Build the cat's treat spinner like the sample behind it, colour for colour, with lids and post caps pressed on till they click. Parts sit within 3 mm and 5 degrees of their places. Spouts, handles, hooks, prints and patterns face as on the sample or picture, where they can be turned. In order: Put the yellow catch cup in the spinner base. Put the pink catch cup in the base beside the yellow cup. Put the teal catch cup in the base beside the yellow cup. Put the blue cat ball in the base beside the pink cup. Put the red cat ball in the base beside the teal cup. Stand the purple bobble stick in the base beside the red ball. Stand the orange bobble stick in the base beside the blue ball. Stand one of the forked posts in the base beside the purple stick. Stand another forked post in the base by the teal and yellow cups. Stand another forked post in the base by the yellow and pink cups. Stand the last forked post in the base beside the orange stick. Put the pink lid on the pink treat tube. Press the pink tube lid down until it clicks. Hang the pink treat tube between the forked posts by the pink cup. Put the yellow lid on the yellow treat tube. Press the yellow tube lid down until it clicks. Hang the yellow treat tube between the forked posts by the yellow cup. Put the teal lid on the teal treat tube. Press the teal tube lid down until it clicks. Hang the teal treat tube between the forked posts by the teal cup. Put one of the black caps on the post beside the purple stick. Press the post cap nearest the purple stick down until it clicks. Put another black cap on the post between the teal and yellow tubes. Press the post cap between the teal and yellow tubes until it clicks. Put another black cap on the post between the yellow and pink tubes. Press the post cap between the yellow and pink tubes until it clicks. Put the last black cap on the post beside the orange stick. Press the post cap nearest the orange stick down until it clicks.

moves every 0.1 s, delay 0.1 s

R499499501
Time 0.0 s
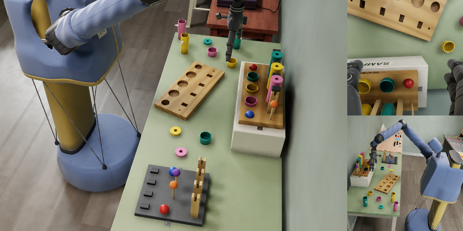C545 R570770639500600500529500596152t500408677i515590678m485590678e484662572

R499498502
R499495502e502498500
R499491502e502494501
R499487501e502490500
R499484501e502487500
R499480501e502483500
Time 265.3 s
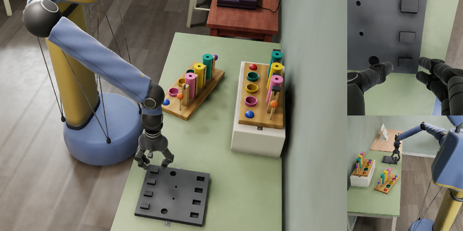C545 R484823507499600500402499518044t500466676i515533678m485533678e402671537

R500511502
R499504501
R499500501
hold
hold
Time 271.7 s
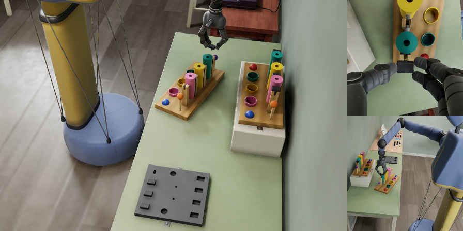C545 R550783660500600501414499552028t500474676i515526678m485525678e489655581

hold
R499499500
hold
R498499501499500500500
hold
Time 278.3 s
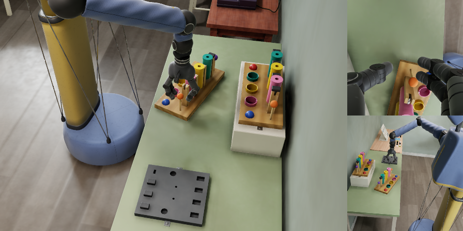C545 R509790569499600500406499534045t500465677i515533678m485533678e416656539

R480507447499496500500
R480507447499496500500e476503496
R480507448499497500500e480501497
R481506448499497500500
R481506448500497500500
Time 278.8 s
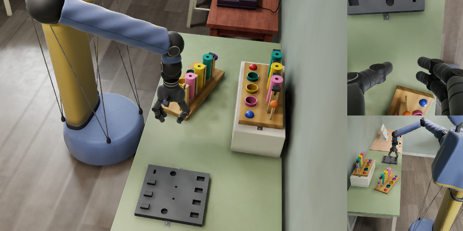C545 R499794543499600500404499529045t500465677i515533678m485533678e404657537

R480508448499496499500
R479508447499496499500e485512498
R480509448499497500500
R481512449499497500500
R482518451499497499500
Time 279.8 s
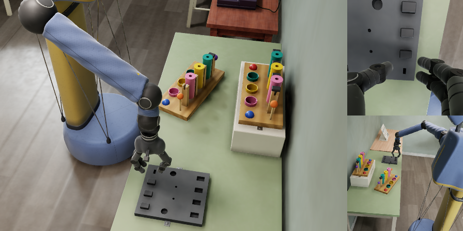C545 R481812494500600501402500518045t500465677i515533678m485533678e399667537

R499508501
hold
hold
R499498501
hold
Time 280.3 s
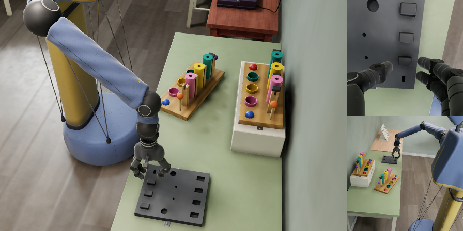C545 R481817493500600500402500518045t500465677i515533678m485533678e401669537

R500502502
R500508503
R500515503e516509502
R500521503e519511503
R501520503
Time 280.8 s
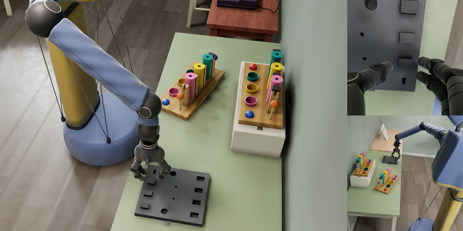C545 R481822493500600500402500518045t500465677i515533678m485533678e404671537

R499514502
R498507501
hold
hold
R499500502500501500500
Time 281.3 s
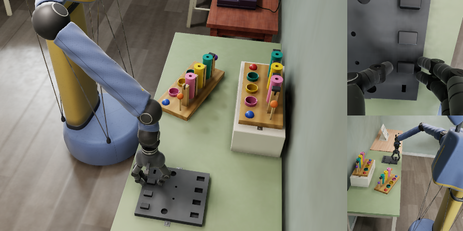C545 R481828493500600500402500518044t500465677i515532678m485532678e406673538

hold
Rt500501500
Ri500501501
R499499502m500501501
Ri500502501
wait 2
Rt500506500i500495500m500495500
hold
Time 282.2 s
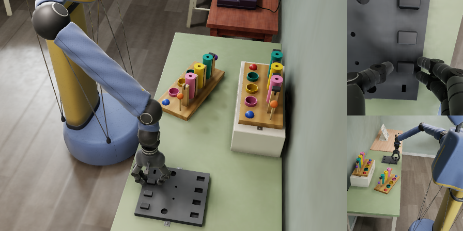C545 R481828493500600500402500519043t500466677i515532678m485532678e406673538

Ri500495500m500495500
Rt500505500i500495500m500495500
Rt500503499i500498499m500498499
Rt500507498i500496499m500496499
Rt500510497i500493498m500494498
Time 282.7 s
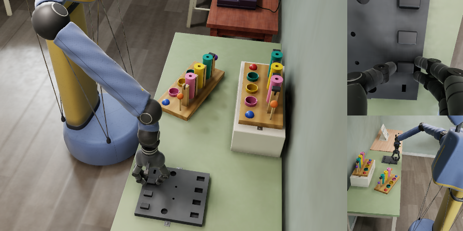C545 R481828493500600500402500519032t500472677i515527678m485527678e406673538

Rm500494499
hold
Rm500494499
hold
hold
R500493502
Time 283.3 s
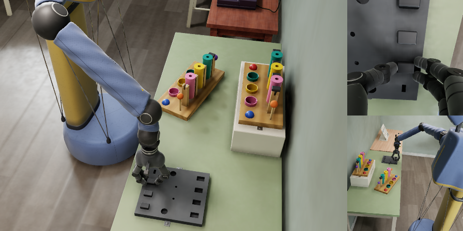C545 R481828493500600500402500519029t500474676i515526678m485526678e406673538

R500486502
R501477507
R503472514
R509471527500501500500
R515473540500502500500
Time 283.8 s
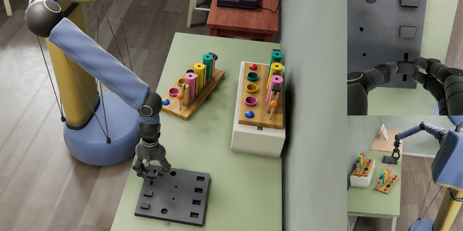C545 R482819497500600500402500519029t500474676i515526678m485526678e402670537

R518475548500503500500
R518477551500504500500e506493499
R519479552501504500500e510493500
R519481553501504501500
R519482553501504501500
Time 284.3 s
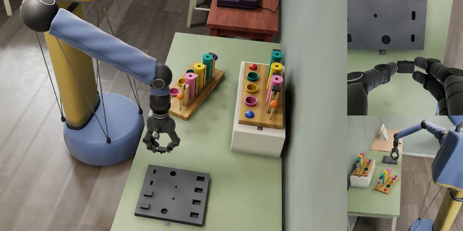C545 R492808522500600499403501525029t500474676i515526678m485526678e399665537

R518482552501504500500
R518481553501504500500e516496502
R518481553501504500500e521494502
R520481554501504500500
R519482553501504500500
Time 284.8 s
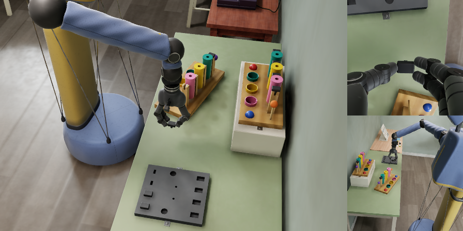C545 R502799548500600500405500533029t500474676i515526678m485526678e406662537

R519482553501503500500
R518482552501503501500
R519482553501504501500e532494507
R518482552500504500500e533492509
R519481554500504500500
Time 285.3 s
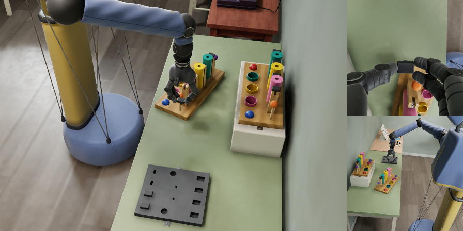C545 R513790575500600500408500539029t500475676i515526678m485526678e419660540

R519481553501504500500
R519481553501504500500
R518482553501503500500e536496514
R518482553500503501500e540492516
R519482553500504501500e541493518
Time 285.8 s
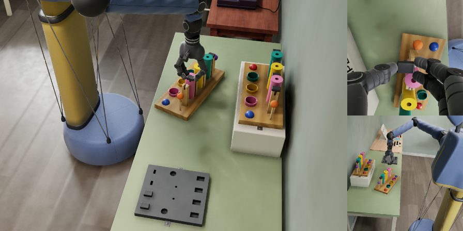C545 R524780605500600500411500546028t500475676i515526678m485526678e442656548

R520482553500504500500t500507498m500493498e538495518
R518487553501504500500e537499520
R519490554501503500500e541490524
R519496552500503500500e544484528
R516507545500502500500e540495528
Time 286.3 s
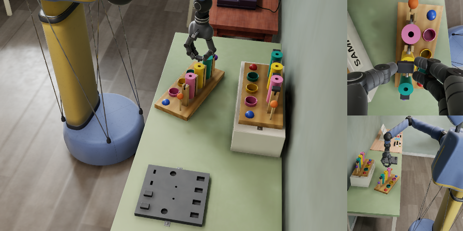C545 R534775629500600501414499551028t500474676i515526678m485525678e459653557

R511518534e528511520
R505520519e514514509
R502515507
R499507502
R498503501
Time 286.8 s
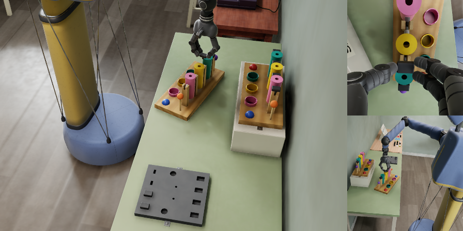C545 R538783641499600501415499552028t500474676i515526678m485525678e474654567

hold
hold
hold
R500505502
R501512502499501500500
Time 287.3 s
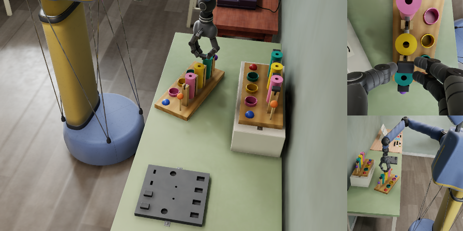C545 R538783641500600501415499552028t500474676i515526678m485525678e474654567

R501518502
R501519503499501501500
R500517503
R500512503
R500508501
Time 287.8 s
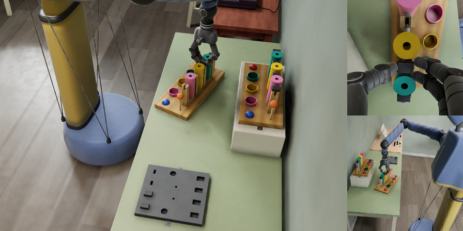C545 R539793642498600500415499553028t500474676i515526678m485525678e477660569

R499507501
hold
hold
hold
R499499501
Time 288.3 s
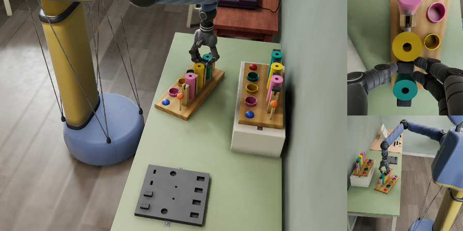C545 R539795642499600500415499553028t500474676i515526678m485525678e477662569

Rt500505499i500495499m500495498
Rt500502500i500498500m500498500
Rt500499500i500501500m500501500
Rt500498500i500502500m500503500
Rt500497500i500504500m500504500
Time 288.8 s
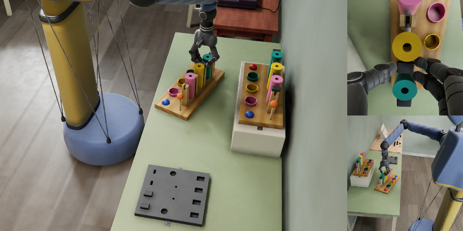C545 R539795642499600500415499553031t500473677i515527678m485527678e477662569

Rt500497500i500504500m500504500
R499498502t500497500i500503500
Rt500497500
R500497502
R500491501
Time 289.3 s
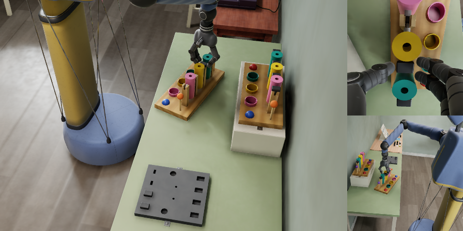C545 R539795642499600500415499553039t500469677i515530678m485530678e477662569

R498485502
R489484508m500501500
R480488514
R481499513
R488509509
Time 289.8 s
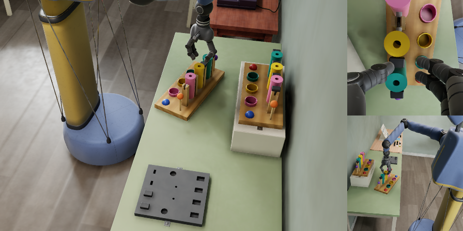C545 R534790645499600500415499553040t500468677i515531678m485531678e476659568

R496514504
R500512500
R500514499
R498517499t500496501e501509501
Rt500495503
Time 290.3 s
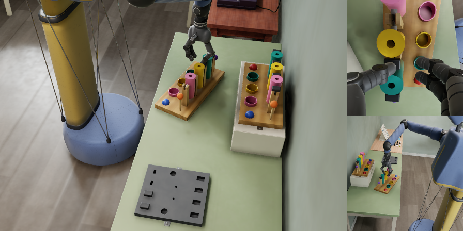C545 R533793646501600498415502553036t500472674i515531678m485531678e476662568

R497516500t500493504
Rt500492505
Rt500491505
R496514500t500487506i500502500m500502500
R496508500t500486506
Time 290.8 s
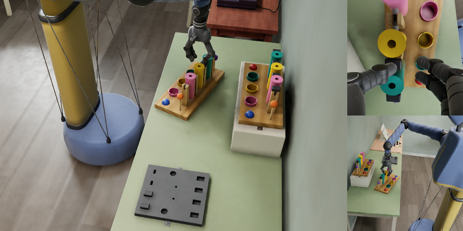C545 R533793646503600498415504553035t500473673i515531678m485531678e476661569

R496499500t500484506m500501500
R496485498t500486505
R496470494t500490503
R492462481t500501499e477477482
R486467465500499501500t500507497e466478475
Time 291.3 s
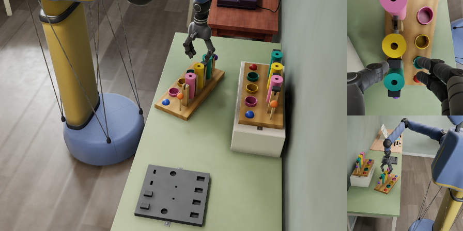C545 R532784642500600499415500553053t500457680i515532678m485533678e471655565

R482481453500497501500t500508497e458488471
R482495447500496501500t500506498e455498471
R482505445500497500500e455504474
R483508445500497500500e457504477
R483509448499496500500e459503479
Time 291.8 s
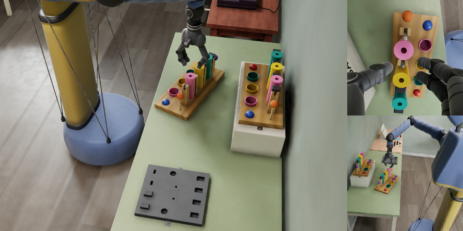C545 R523781614499600500412499548044t500466677i515532678m485533678e448653551

R482510449499496500500
R481511447499496500500
R482511447500496500500
R482511446500496500500e462506487
R482510447499497500500e465504489
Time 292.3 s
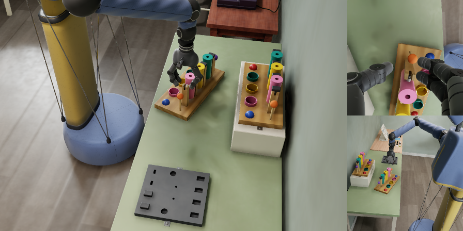C545 R513787586499600501409499542044t500466677i515532678m485533678e427656542

R483509448499497499500e467503491
R482510447499496499500
R482510446499496500500
R482511447499496500500
R482511447499497500500e478505496
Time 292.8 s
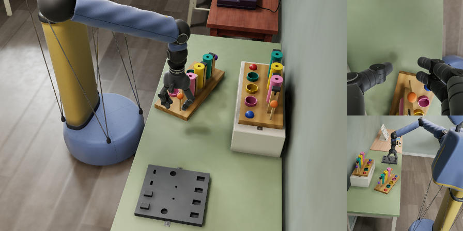C545 R505793561499600500407499536044t500466677i515532678m485533678e413657539

R482510447499497500500e481505497
R482509447499496499500e481504498
R482510447499496499500e484506498
R482510447499496500500e489505498
R483509446499497500500e494505499
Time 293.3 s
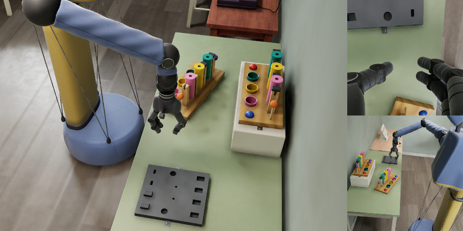C545 R495800530499600500404499529044t500466677i515532678m485533678e401659537

R482510447499497500500
R482510448499496499500e494512500
R482511448499496499500e497514500
R482511447499496500500e505513501
R483513447499496500500e512511502
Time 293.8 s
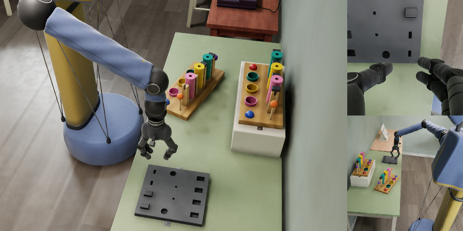C545 R486806504500600500403500523044t500466677i515532678m485533678e398663536

R484514450499497499500e517509501
R485516456499498499500e519511502
R487516465499498500500
R491515477
R496511489
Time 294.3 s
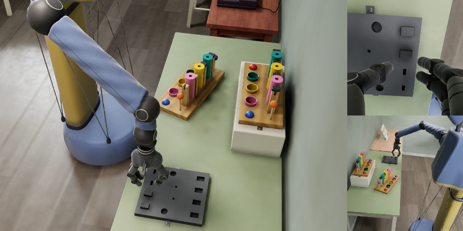C545 R479815480500600501402500518044t500466677i515532678m485533678e405669537

R498506497
hold
hold
hold
hold
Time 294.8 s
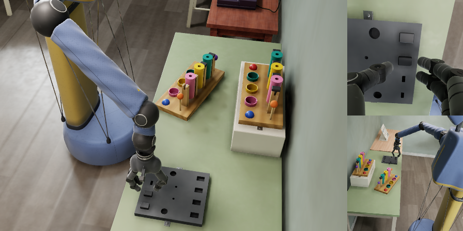C545 R478817479500600500402500518044t500466677i515532678m485533678e406670538

hold
hold
R499497502
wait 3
R500505502500501500500e509511502
R500512503e511517502
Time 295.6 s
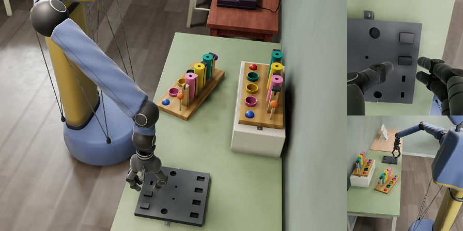C545 R478817479500600500402500518044t500466677i515532678m485533678e406670538

R500519503e515519503
R500520502500501500500e517516505
R500518503
R498511502
R499504502
